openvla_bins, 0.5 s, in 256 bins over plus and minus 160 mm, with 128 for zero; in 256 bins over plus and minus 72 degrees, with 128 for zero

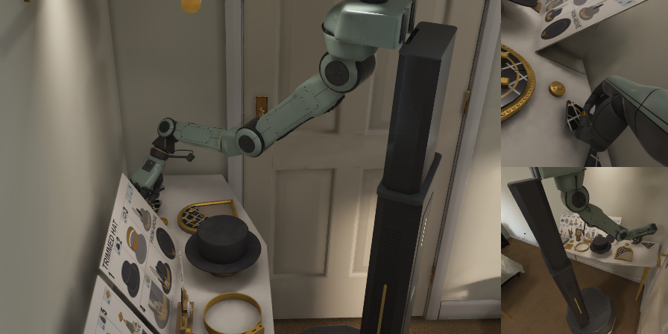R -345 126 2202, -15 84 53, -53 39 -76, 0, tips 23 41 128, 25 68 131, 8 52 81, -13 49 73. Base. Camera 1307, 0 -85 -53

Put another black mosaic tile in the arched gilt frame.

149 113 120 128 156 146 1 128 130 127 128 126 127 128 129 125 128 129 125 128 128 128
